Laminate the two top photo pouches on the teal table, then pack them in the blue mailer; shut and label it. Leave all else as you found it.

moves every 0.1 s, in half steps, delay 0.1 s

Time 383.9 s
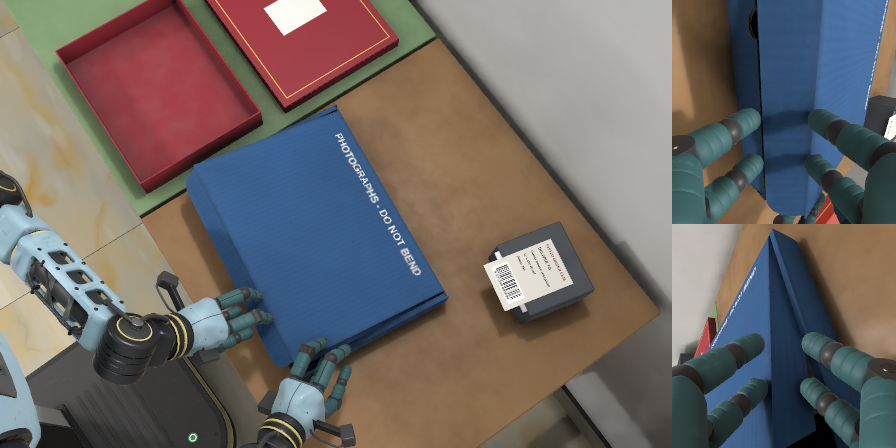C572 R503784288545550574505581442024t518479631i519520631m481520631r481480631e472712185 L473782304561573532564431534031t519524631i519476631m481477631r481523631e382750336

hold
L500500502
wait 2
R498498500
R498496500
R498492500r500502500
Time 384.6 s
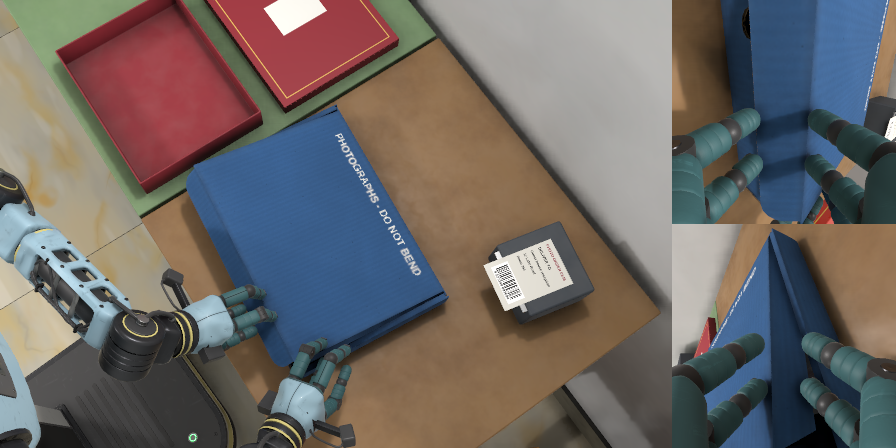C572 R503784288545550574505581442024t518479631i519520631m481520631r481480631e472712185 L474782304561573532564431534031t519524631i519476631m481477631r481523631e383750336

R498488500
R498486500r500501500
R496486500r500499500
R496488500
hold
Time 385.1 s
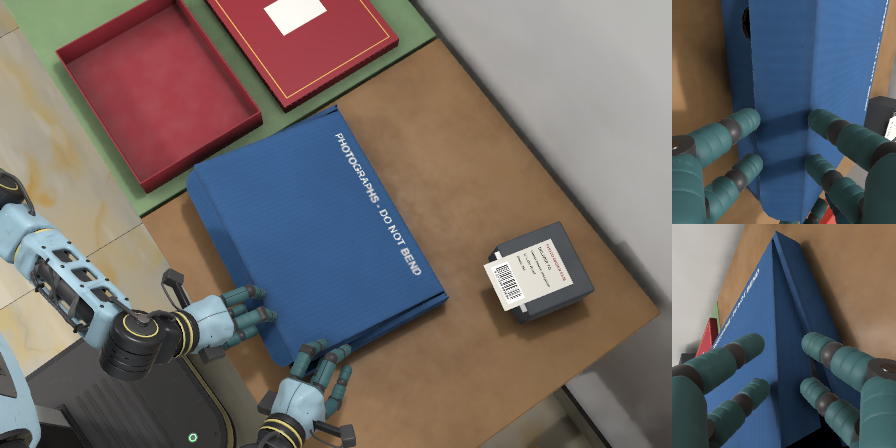C572 R503782288545550574505581442024t518479631i519520631m481520631r481481631e472710185 L474782304561573532564431534031t519524631i519476631m481477631r481523631e383750336

R498494500r500499500
hold
hold
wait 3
R498498502
R496498504
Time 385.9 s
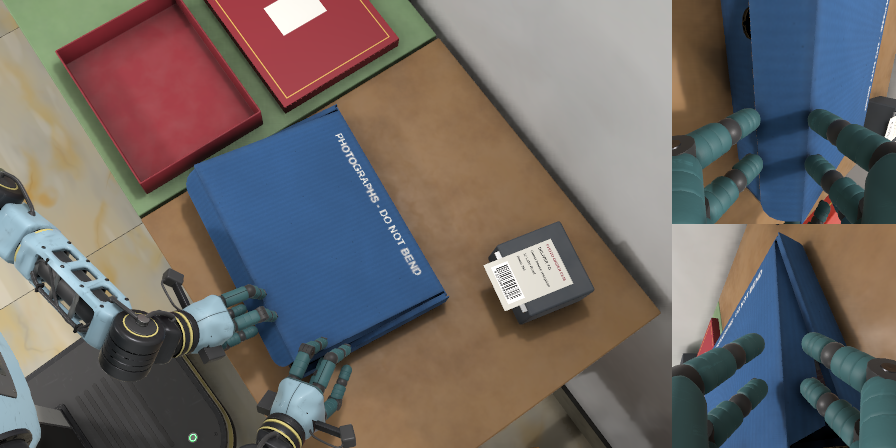C572 R503781288545550574505581442024t518479631i519520631m481520631r481480631e473710185 L474782304561573532564431534031t519524631i519476631m481477631r481523631e383750336

Lm500499500
hold
hold
hold
R500490498t500489500i500512500m500512500r500488500 Lm500501500
R502478494500502500500t500487500i500513500m500513500r500487500
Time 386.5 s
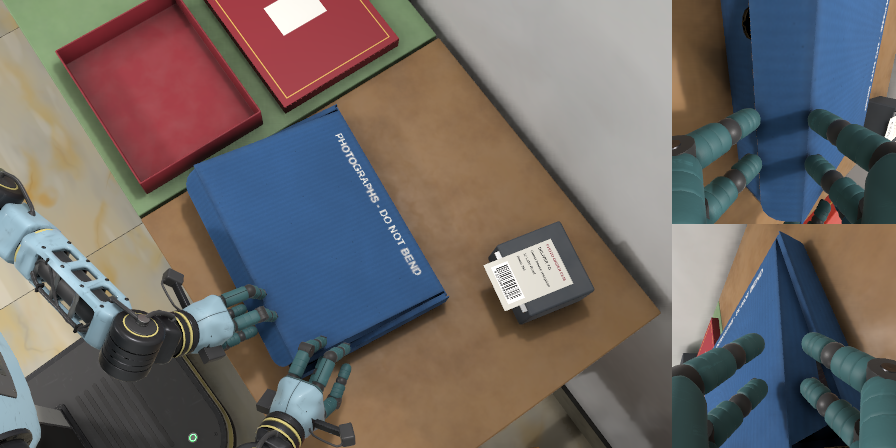C572 R502781288545550574505581442029t518477632i519522631m481522631r481478631e473710185 L474782304561573532564431534031t519524631i519476631m481476631r481523631e383750336

R506462494502506504500
R512452498504512510500
R520454510508526522500
R526464522512538532500
R530474534514548542500
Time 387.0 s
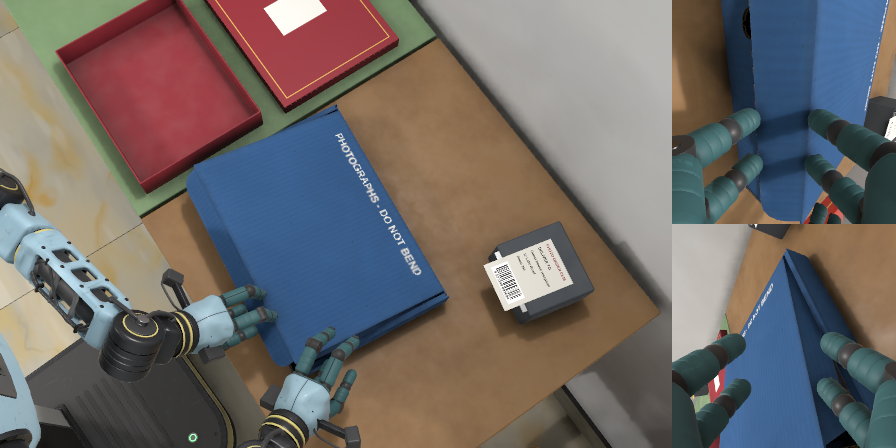C572 R506773289549552570490583445050t518467631i519533631m481533631r481467631e475705185 L474782304561573532564431534031t519524631i519476631m481476631r481523631e383750336

R532480542516554548500
R532484546516558552500
R532484548518558554500
R532484548518558554500
R534486548518558554500
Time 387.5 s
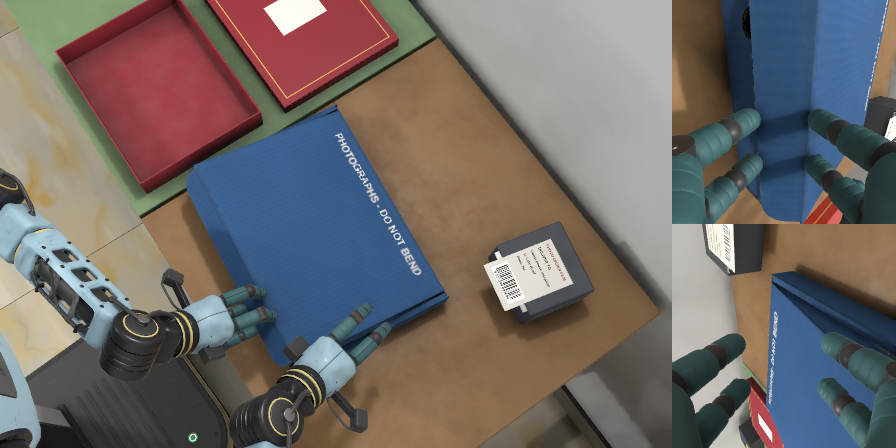C572 R514770297554563556442576470050t518467631i519533631m481533631r481467631e477717193 L474782304561573532564431534031t519524631i519476631m481476631r481523631e383750336

R536488550518560552500
R538490554518560550500
R542498562520564546500
R546504570520566542500
R548512578520568538500
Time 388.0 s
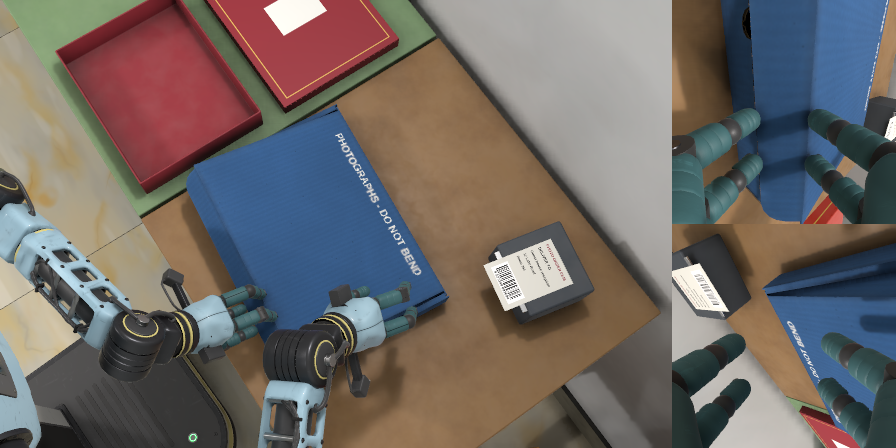C572 R523769309550575542415551512050t518467631i519533631m481533631r481467631e479730211 L474782304561573532564431534031t519524631i519476631m481476631r481523631e383750336

R552514582520570536500
R552516584520570534500
R554518584520572534500
R554518584520572534500
R554518584520570534500
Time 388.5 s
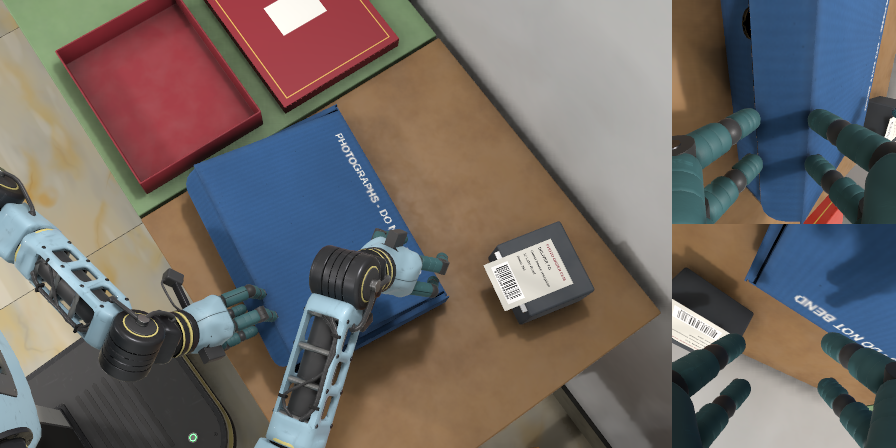C572 R535773325547584529423522560050t518467631i519533631m481533631r481467631e479736240 L474782304561573532564431534031t519524631i519476631m481476631r481524631e383750336

R550520580518566532500
R544524572516562528500
R532534554512548520500
R520544534508534512500
R508556516506518506500
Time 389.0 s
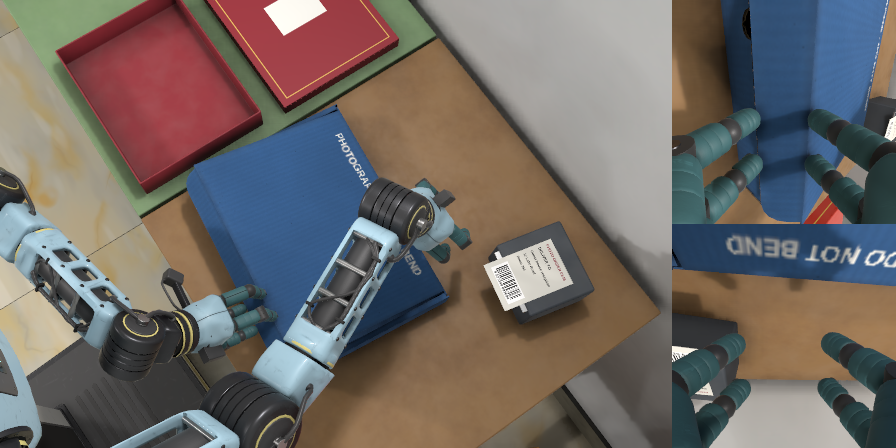C572 R544780339539590521450502587050t518467631i519533631m481533631r481467631e478726265 L474782305561573532564431534031t519524631i519476631m481476631r481524631e383750336

R502560502
R498560496
R496552494
R492540494
R492530494
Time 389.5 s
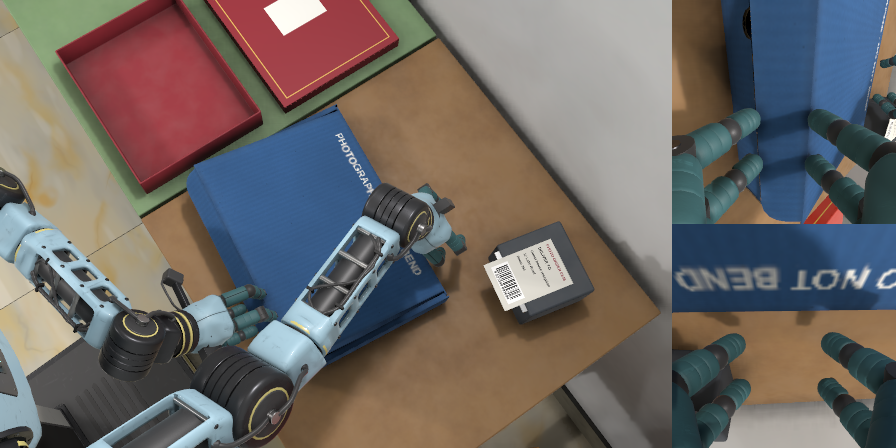C572 R543791340539590521453500588050t518467631i519533631m481533631r481467631e476724270 L474782305561573532564431534031t519524631i519476631m481477631r481524631e382750336

R494520494
R494512496
hold
hold
hold
